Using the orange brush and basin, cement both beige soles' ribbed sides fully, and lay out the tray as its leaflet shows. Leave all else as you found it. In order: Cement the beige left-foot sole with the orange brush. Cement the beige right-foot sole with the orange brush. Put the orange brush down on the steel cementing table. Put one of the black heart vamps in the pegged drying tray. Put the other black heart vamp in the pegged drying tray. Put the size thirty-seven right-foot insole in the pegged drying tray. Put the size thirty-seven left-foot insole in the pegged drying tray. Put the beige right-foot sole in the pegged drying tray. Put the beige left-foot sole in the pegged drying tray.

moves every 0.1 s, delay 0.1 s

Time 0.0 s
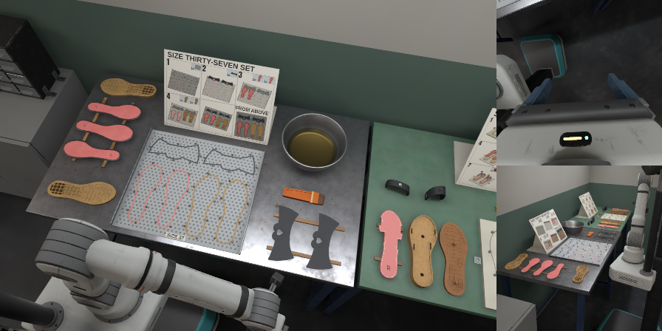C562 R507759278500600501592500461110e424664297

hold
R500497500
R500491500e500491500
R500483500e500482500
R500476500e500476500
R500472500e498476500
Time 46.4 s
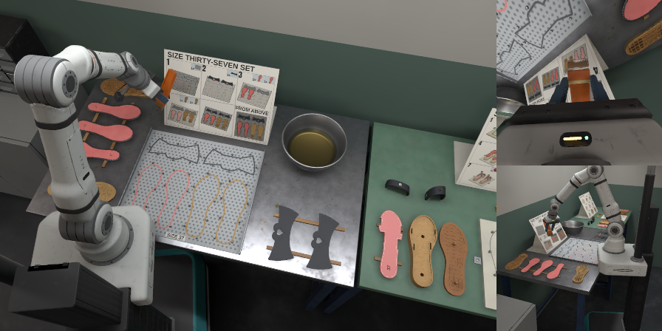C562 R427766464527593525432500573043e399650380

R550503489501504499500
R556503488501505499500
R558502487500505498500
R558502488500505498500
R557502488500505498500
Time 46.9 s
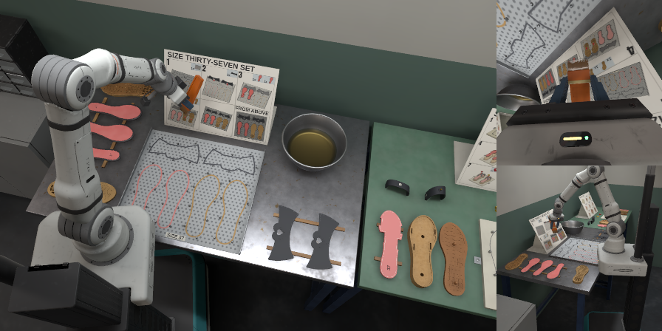C562 R452767459530592524437501578043e409651380

R557502488500505498500
R557502488501504498500
R557503488501504499500
R558502488501505499500
R558502488500505498500
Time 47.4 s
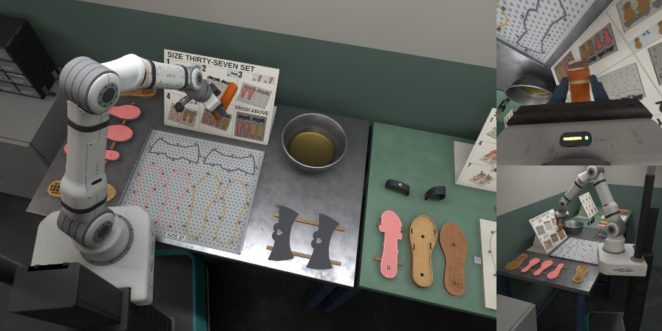C562 R481768453533592522444501583043e422655381

R557502487500505498500
R557502487501505498500
R557502488501504498500
R557503488501504498500
R557503488501505498500
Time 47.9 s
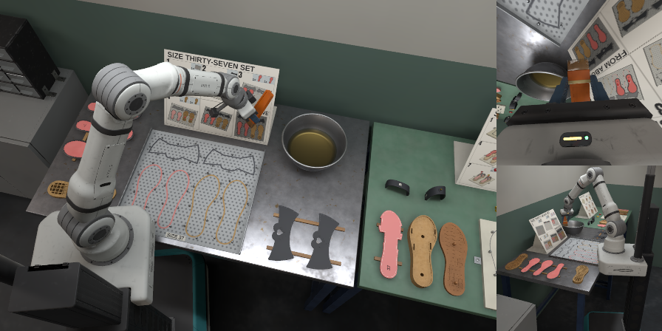C562 R510770446537591520450501587043e437662382

R557502488501505498500
R557502488500505498500
R557502488501504498500
R557503488501504498500
R557503488501505498500
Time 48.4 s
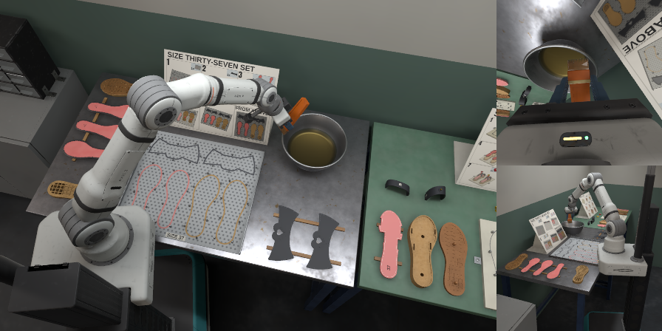C562 R540771440541589518458501591043e452674382

R556506488501505498500
R548517490501504498500
R538530492
R522541496500502499500
R509545498
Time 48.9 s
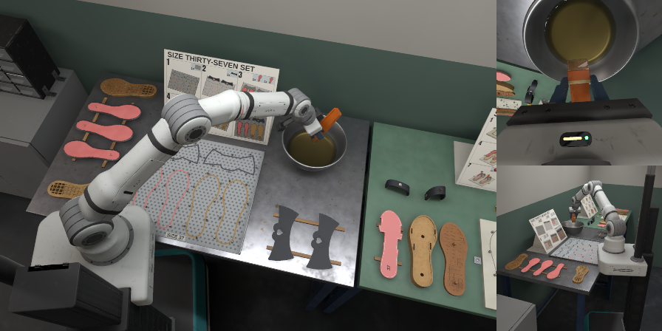C562 R565783435544589516464501593043e467691383

R501543500
R499538500
R499530501
R499522501
R499511500
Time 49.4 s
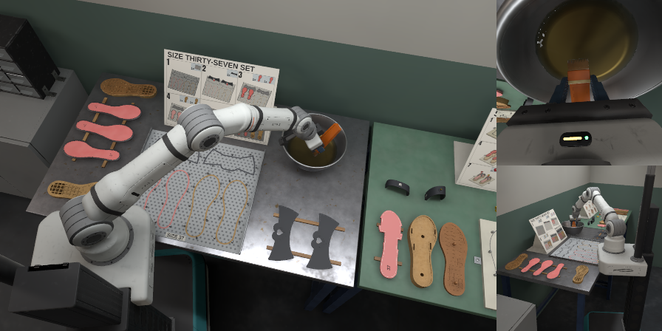C562 R565800435544588516465501594043e471700386

hold
hold
R500499500
hold
R500495500
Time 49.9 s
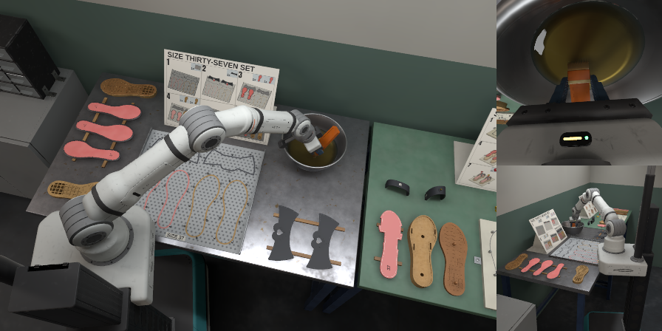C562 R565802435544588516464501593043e471701386

R500486500
R500472500
R500459500
R497450500501501500500
R491448501501502502500
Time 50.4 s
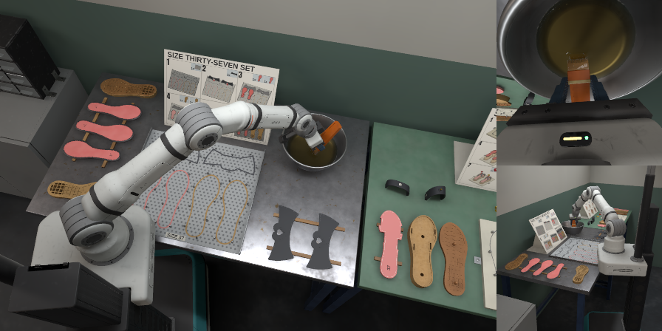C562 R565786435544588516465500594043e467692383

R479455502502505504500
R464467504504510507500
R452479505505513508500
R447487505505514509500
R445492505505515510500
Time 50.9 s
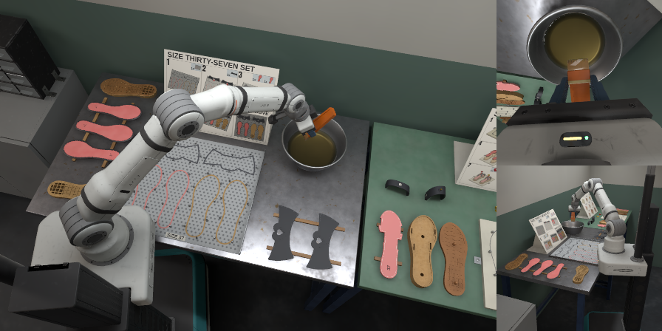C562 R549771437538591516479492597043e455676381

R444494506505516511500
R444494506504516510500
R444494506504516510500
R444494505504516510500
R445494505503516510500
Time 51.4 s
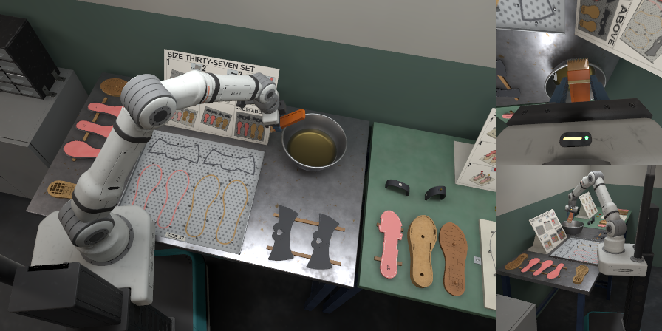C562 R518767440525596514512482598043e441664380

R444493506503516510500
R444493506502516510500
R444493506502516510500
R445494506502516510500
R445494506501517510500
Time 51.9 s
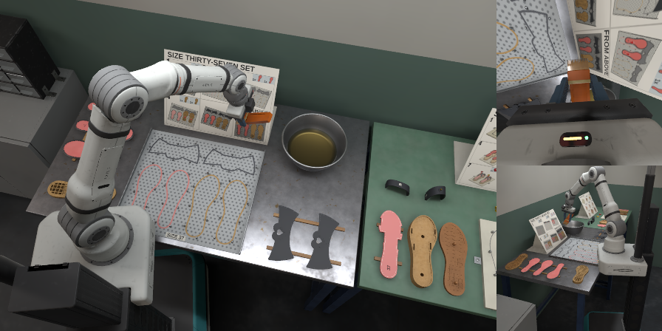C562 R492764442514598513539482591043e428656378

R445493506501517510500
R444493506500517510500
R444493506500516510500
R444493506500516510500
R446493506499516509500
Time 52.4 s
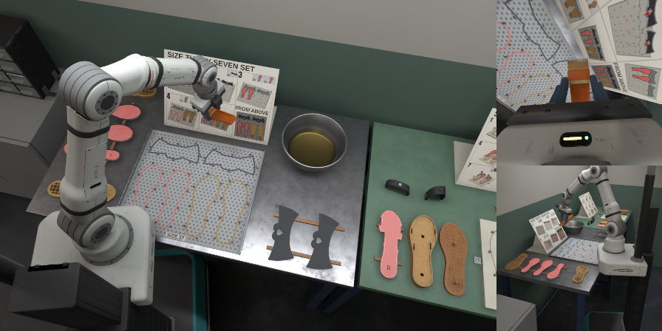C562 R464761445501599512566490575043e417651375

R452494505499515508500
R463495504499511507500
R476497502499507505500
R489499501
R497500501
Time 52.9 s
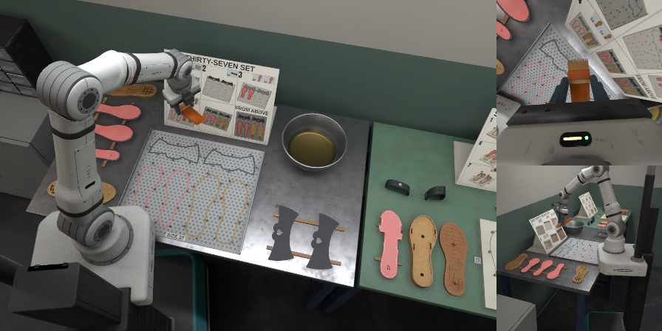C562 R444758447492599510580500560043e411649373

hold
hold
B497500503
B489500515
B477499533
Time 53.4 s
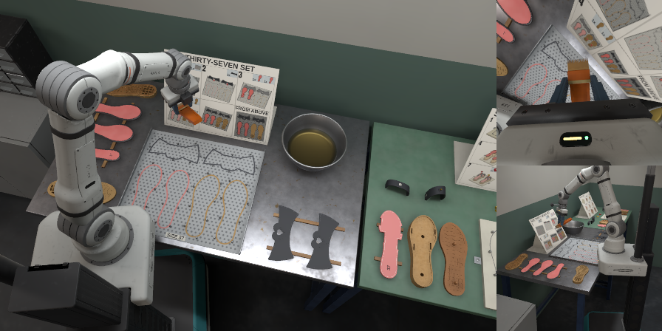C562 R444758446492599510580500560043e411649371

R499499498 B465499553
B456499568
B452499581
R499499500 B453499589
B459499587
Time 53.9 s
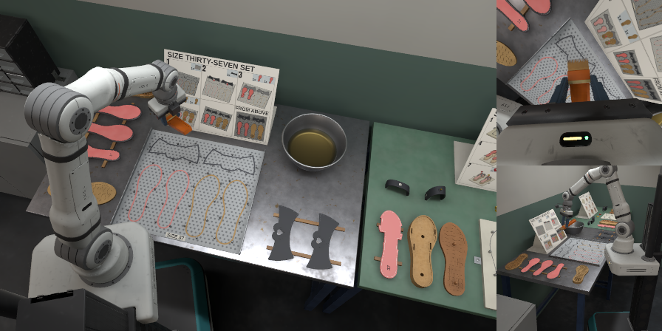C562 R431758432491599509571500571043e408649353

B468499578
R500501501 B480498561
hold
R501501502
R501501502
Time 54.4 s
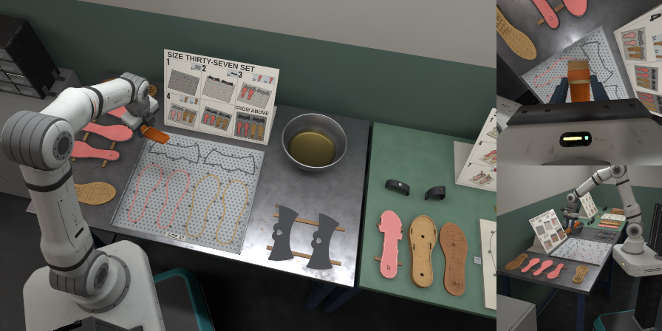C562 R414758425490599508560500580043e403649345

R503500499
hold
hold
hold
hold
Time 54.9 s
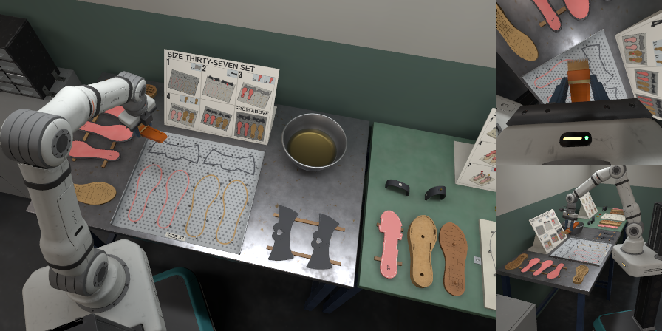C562 R413758425489599508559500581043e403649345

hold
R495505494499498496500 B500500500
R488512487499495492500
R480521479498492486500
R475526472496490482500
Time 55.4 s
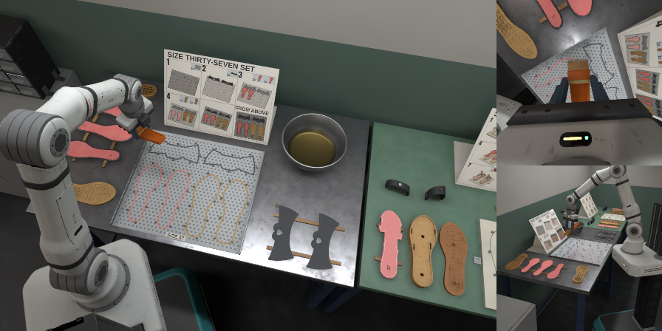C562 R410762422497600506555497583043e399648344

R472529469495488481500
R471529469494488481500
R471529469493488481500
R472528469492489480500
R472528469492489481500
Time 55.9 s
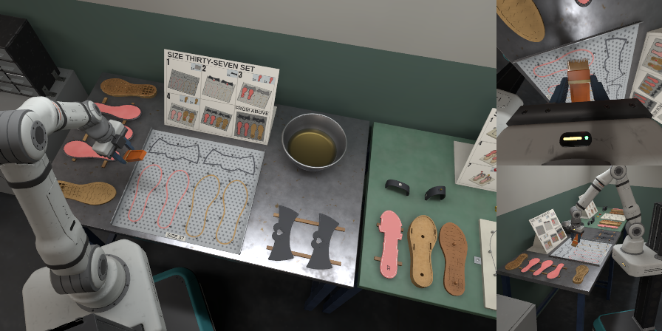C562 R395778404534594498532490594043e386650348

R472528468491490481500
R471528468490490481500
R472528470490491482500
R478528476491493486500
R485528483493495491500
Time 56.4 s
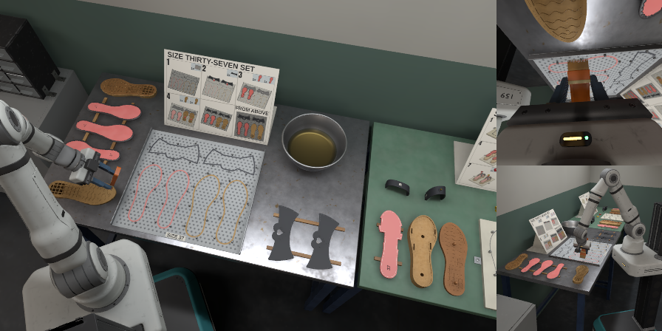C562 R381791390561579493515497599043e363662360

R493525492496498496500
R497520497499499499500
R500511499500500500500
hold
hold
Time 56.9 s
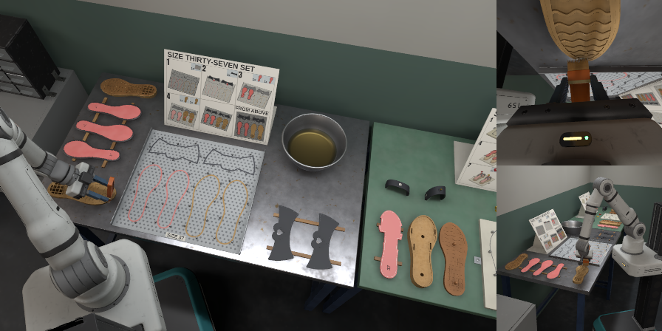C562 R379801387566575492512500599043e356669366

R502501513
R503502525
R504502533
R503502529
R499502504
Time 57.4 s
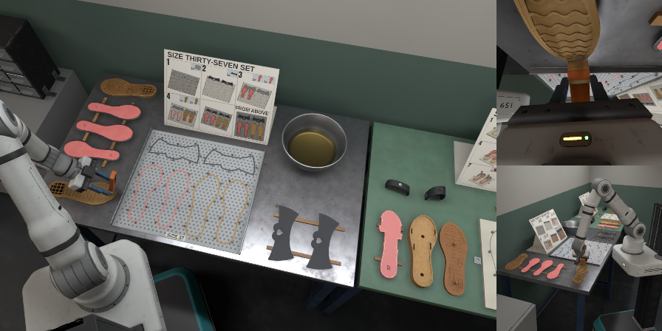C562 R380801397566574491512502599043e359672370

R493501476
R489501457
R489501458
R494501491
R498502528
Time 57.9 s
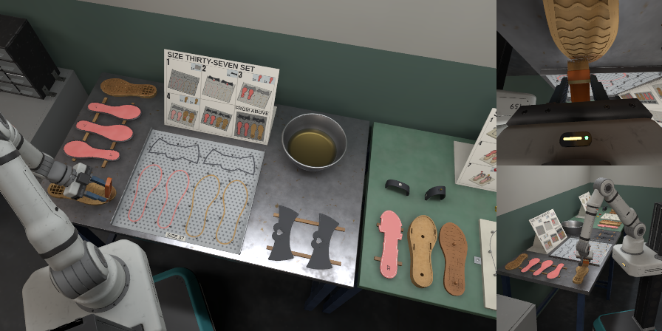C562 R376801385567574493511500599043e354669364

R500502550
R500502548
R495502512
R490501472
R486501445
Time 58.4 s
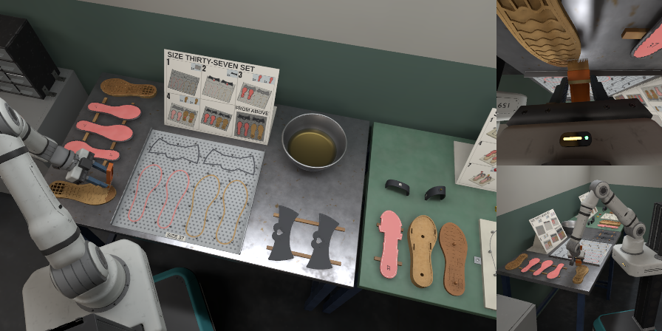C562 R375801398567574492512500599043e355672368

R487501447
R493502488
R498502532
R501502559
R501502558
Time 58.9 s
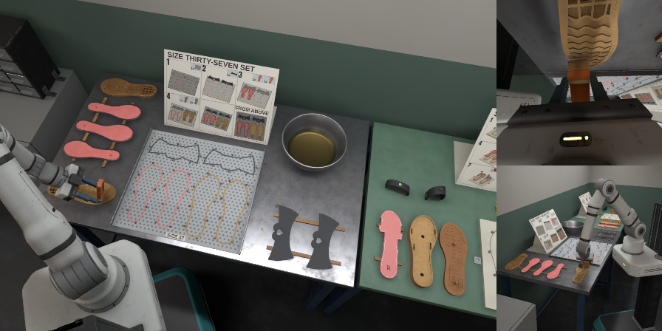C562 R371800394566574490512502599043e353673368

R496502516
R490502469
R485501439
R486501441499500501500
R493502486
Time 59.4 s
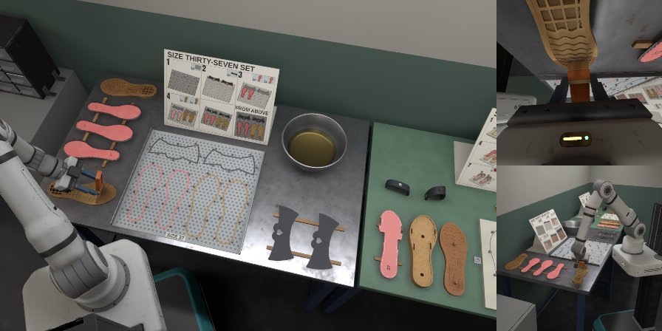C562 R366800386566574493511499599043e349670361

R499502533
R501502562
R501502560
R496502517
R490502470
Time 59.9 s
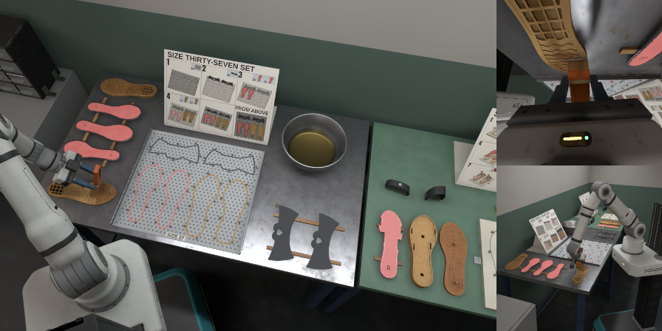C562 R365800402566574491512502599043e351675369

R486501439
R486501440
R492502484
R498502531
R501502560
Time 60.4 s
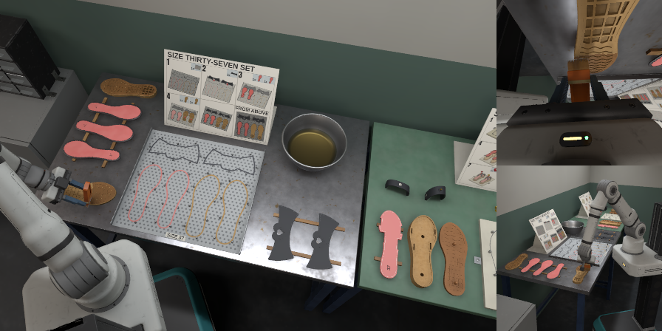C562 R360800385567574492511500599043e347673363

R501502559
R496502518
R490502473
R486501443
R487501444
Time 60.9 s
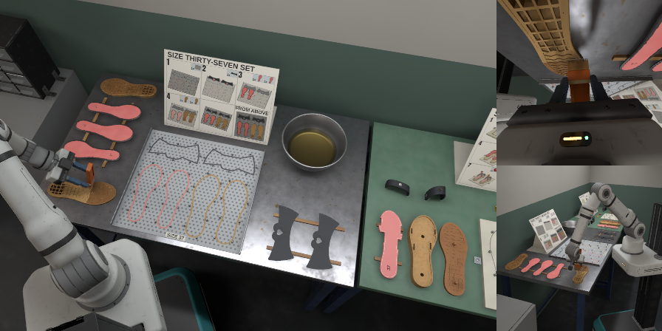C562 R358800394567574493511499599043e345674363

R493502484
R498502527
R500502553
R500502552
R495502517
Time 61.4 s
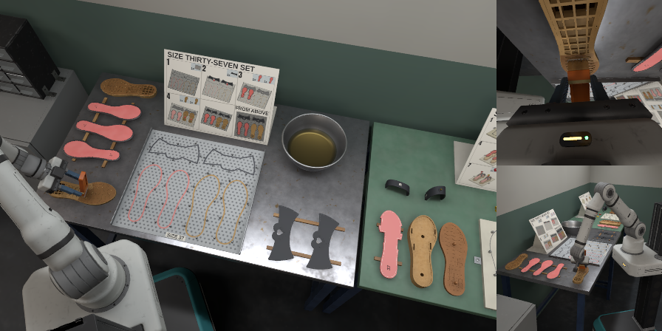C562 R355800397566574491512501599043e346677367

R491502478
R488502455
R489502455
R494502473
R498502489
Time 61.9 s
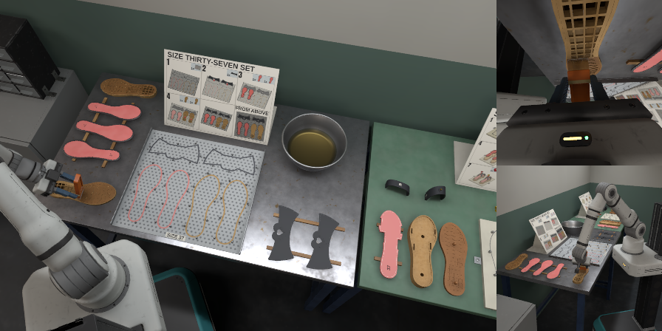C562 R351800385566574493511499599043e342674359

hold
R500502498
R500502501
R499502514
R498502530499500502500
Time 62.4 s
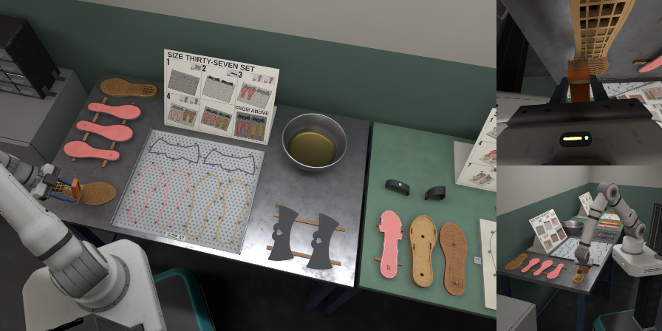C562 R350800386566574492512501599043e342674360

R498503544
R499503544
R495503514
R491502481
R487502457
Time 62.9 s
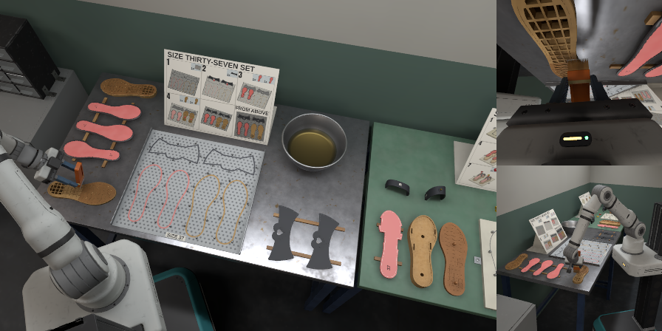C562 R349800399566575492511500599043e342677364

R488502457
R493502489
R497502523
R499502545
R499503544
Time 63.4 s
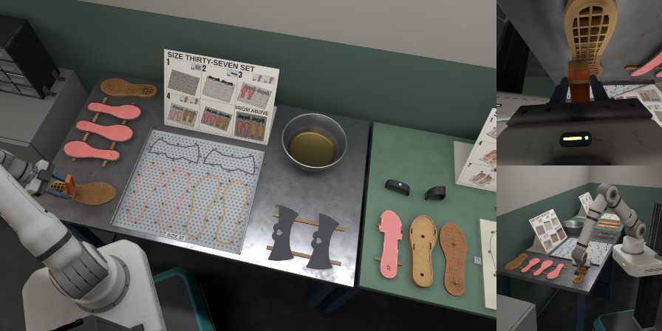C562 R345800393566575491512501599043e341678364

R495502514
R491502481
R488502459
R488502458
R492502490
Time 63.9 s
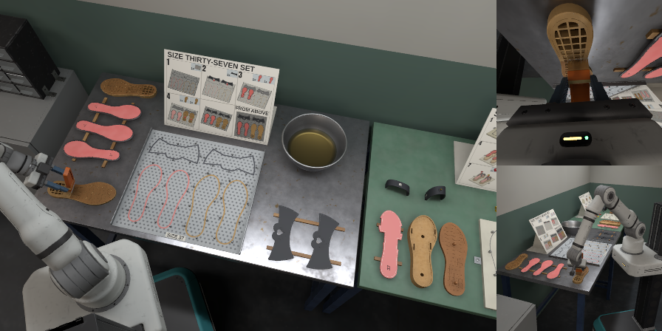C562 R341799388566575493511500599043e338677359

R496502524
R499502546
R500503545
R495503513
R491502479
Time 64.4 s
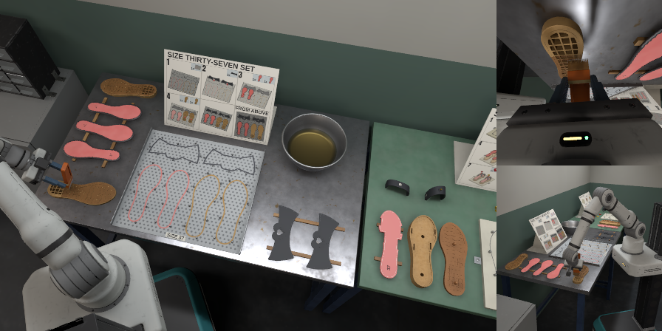C562 R339799402566575491512502599043e339681366

R487502456
R488502457
R493502489
R497503525
R499503547
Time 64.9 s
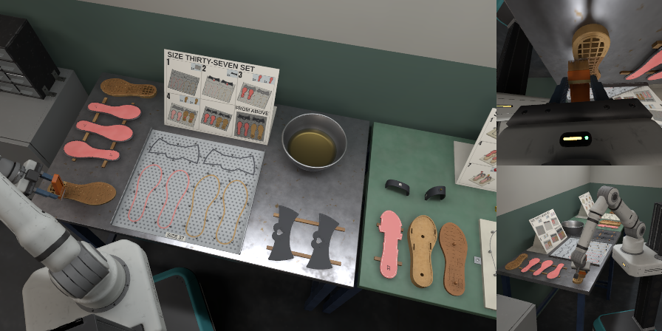C562 R335799392566575492511501599043e336680361

R499503546
R496503514
R491502479
R487502455
R487502455
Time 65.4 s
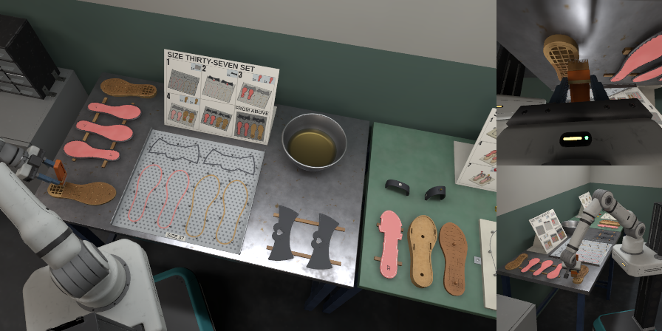C562 R332799397566575493511500599043e335681361

R492502488
R497503524
R499503547
R500503547
R496503516
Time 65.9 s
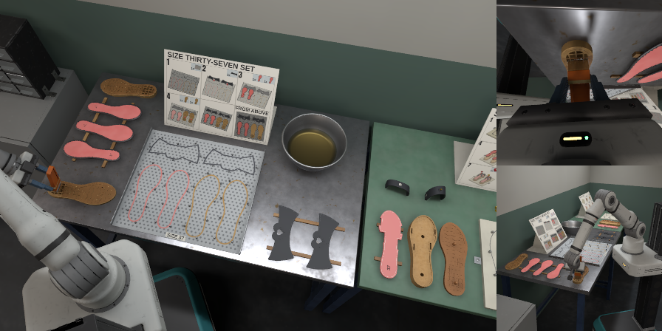C562 R329799402566575490512502599043e335685365

R491502481
R487502457
R488502456
R493503487
R497503519
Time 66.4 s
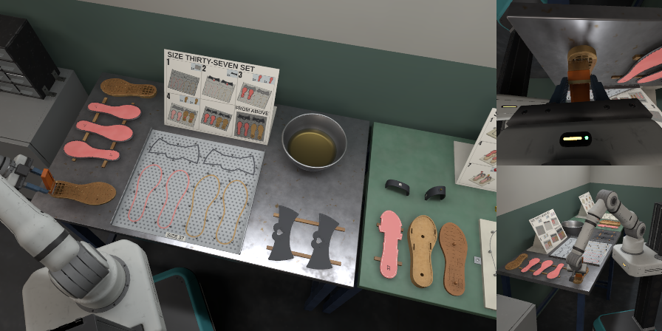C562 R325799390566575493510500599043e331683358

R499503540
R500503541
R499503517
R498503491
R496502474
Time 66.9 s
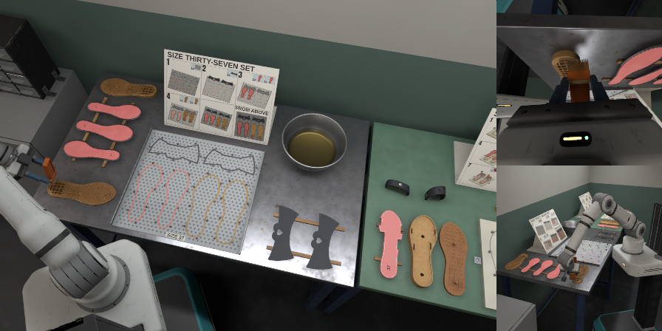C562 R324799402566575492511501599043e332686363

R496503470
R498503480
hold
hold
hold
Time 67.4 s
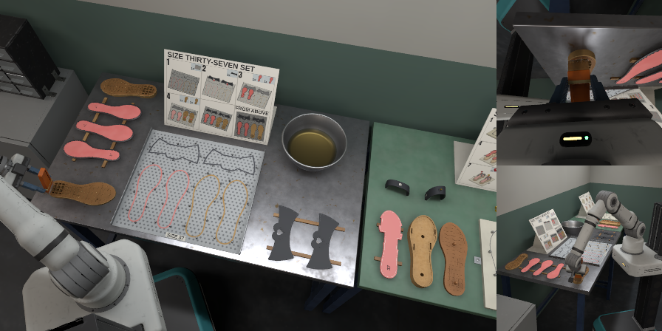C562 R323799394566575493511500599043e331684359

R502492498500501501500
R506482500501502502500
R519475507505507506500
R535477513509512509500
R545482518511516512500
